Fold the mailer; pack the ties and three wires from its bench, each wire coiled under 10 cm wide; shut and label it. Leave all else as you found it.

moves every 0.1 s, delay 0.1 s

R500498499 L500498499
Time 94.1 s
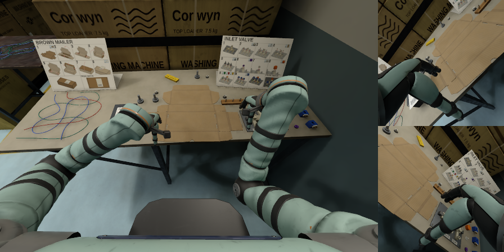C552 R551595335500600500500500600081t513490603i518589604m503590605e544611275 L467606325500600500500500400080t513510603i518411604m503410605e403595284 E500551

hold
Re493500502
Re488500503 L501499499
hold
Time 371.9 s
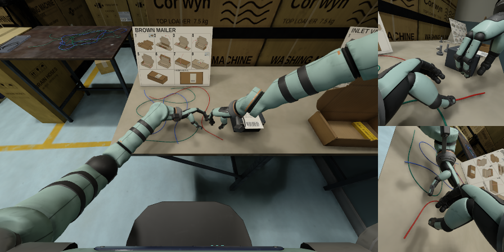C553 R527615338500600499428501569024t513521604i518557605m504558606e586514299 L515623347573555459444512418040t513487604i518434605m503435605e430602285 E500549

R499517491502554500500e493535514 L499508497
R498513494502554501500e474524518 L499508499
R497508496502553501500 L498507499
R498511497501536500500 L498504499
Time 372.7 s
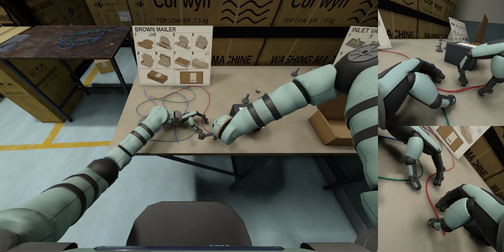C553 R527627334501600500502500600028t514519604i517560605m504561605e580533307 L515627346573554459444513418040t514486604i518434605m505434605e431604283 E500549

R499501499500441501500t499493500i501508500m499507500 L504501500501501500500
R499501499499441501500t499497500 L504501501501501500500m499504500
R499501499499441500500i501504500m500503500 L504501501501501499500t499497500i500504500m499504501
R499500499499441500500 L505501500501502499500t499497500m499503501
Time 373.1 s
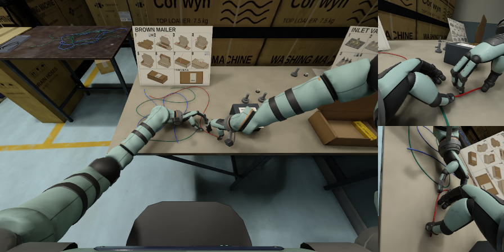C553 R526627335501600501425500566044t514512604i517568605m503568605e589528303 L515627347573554459443514419031t514482604i518439605m504439604e432604284 E500549

R499501499499441500500i501501500e482501508 L505501499502502500500t499499500i500501500m499498501e505498502
R500501498499441500500i502502500m501502500 L503501499501501500500t500486497i499507498m499502500e505497501
R501501498499441499500t499506499i501497500m500499500 L502501499t501475493i499514496m500505499
R500501499499441499500t500511499i500493500m500496500 Lt501472490i499516495m500507498
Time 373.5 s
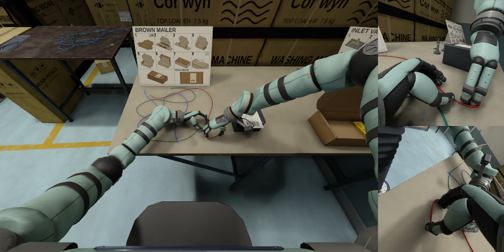C553 R526627335500600501401500484045t514512604i517570605m503569605e582528305 L517627347573554458442517420022t514478604i517444604m504442604e434604284 E500549

R500501499499441499500t500517497i500489499m500494499e466523512 Lt501483494i500510497m500507499
R500501499499442498500t500512498 Lt498516505i501489503m499498502
R499500499500446498500t500505499i500495500m500496500e461520508 Li501489504m499497503
R499500499500467499500t500499501 Lm499496503
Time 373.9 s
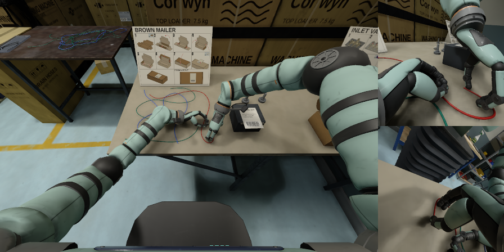C553 R525627334499600500450500414023t514526602i517561604m503564604e568536310 L517627347573554458442517420008t514467601i517449603m504444603e434603284 E500549

R500500499500489499500t499497502i500500501 Li500496501m498496503
Rm500499500
Rt499497501m500499501
R501499500500500500500t499498500i501500500m500498500 L501499500500500500500t500501500m499496502
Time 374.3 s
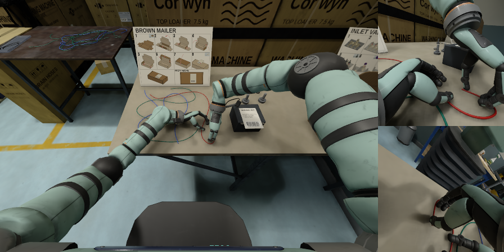C553 R525627334500600500467500406023t513525604i517559605m503562604e562539311 L517627347573554458442517420023t513479604i518442605m504443605e435604285 E500549

Lm499496502
Rt500499500m500498500
hold
hold
R502500498500498500500 L501502498
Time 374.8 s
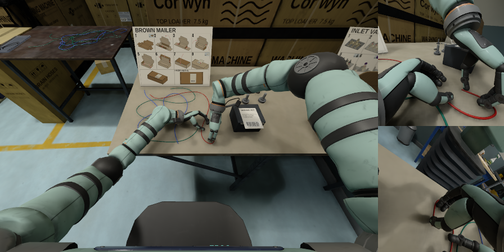C553 R525627334500600500467500406023t513524603i518559605m503560605e562539311 L517627347573554459442517420025t513479604i518442605m503442606e434604284 E500549

R502500498500491500500t500498500 L502503498499500501500m499497500
R502500499500472500500m500501500 L502503498
R501500500500453500500t499498501i500501501e468507501
R500500500500444500500 L501503498
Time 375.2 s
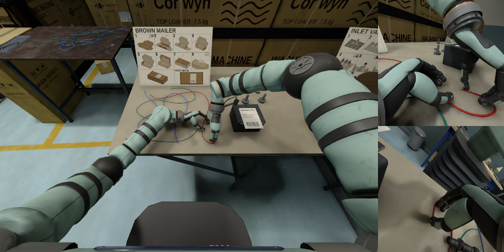C553 R525628334499600500487500401023t514523603i518559605m503559605e558539312 L517627347573554459442517420025t513479604i518442605m503442605e435603285 E500549

R499500500501442499500e472497498
R500500500501441499500i500501500
R500501500500441500500t499499500m500499500 Lm499498502
R501500499500441499500
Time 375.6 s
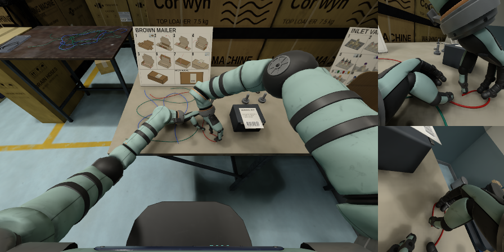C553 R526627334499600500566501425023t514523604i518558605m503560605e547537311 L517627347573554459442517420025t513479604i518442605m503441605e435604285 E500549

R501500499500441499500
R500500499500441499500 Lm499498502
R500500499500441499500
R501500498500442500500e502479495
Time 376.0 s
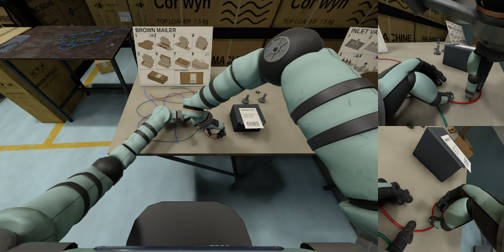C553 R526627335500600500600500504022t515524604i517559605m503558605e541527308 L517627347573554459442517420025t513479604i518442605m504441605e435604284 E500549

R501500498499442500500e519487500
R500500498500442500500e527492502
R500500498500446500500 Lm499499501
R501500497500466500500
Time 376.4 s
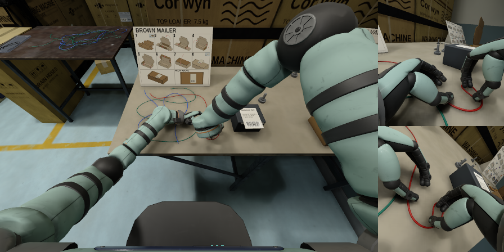C553 R526627335500600500561500579022t515524604i518559605m503558605e547520308 L517627347573554459442517420025t513479604i518442605m504441605e435604285 E500549

R501500497500487501500
Lm498499502
hold
R501500499500504500500
